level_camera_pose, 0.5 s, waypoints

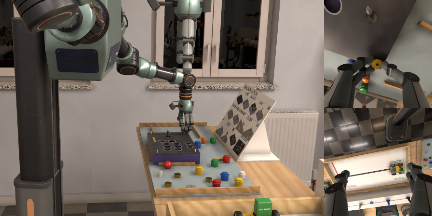R 53 115 906, 0 100 0, 2 0 100, 126, tips 0 -75 146, 12 74 147, -12 74 147. L 119 569 1963, 1 100 0, -45 0 89, 14, tips 0 16 144, 12 -17 146, -12 -14 145. Base. Camera 649, 1 23 97, 100 -2 0
R513529476500600500502500600126t500500500i500500500m500500500 L530642741501600500455500589014t500500500i500500500m500500500 B500500500

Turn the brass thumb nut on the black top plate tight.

R513529477500600500502500600126 L530642740500600499564500576000t500480491i500519492m500512495
